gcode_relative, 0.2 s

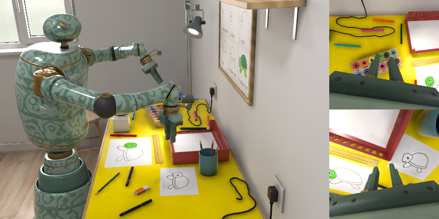R 587 -222 123, -4 -3 -100, 65 -76 -1, 27. L 510 296 235, 52 -11 -85, -20 -98 0, 23. Base. Camera 672 -1612 769, -7 94 -35, 100 6 -4

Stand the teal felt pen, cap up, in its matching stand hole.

M100 (base) 10.0 26.3 6.5
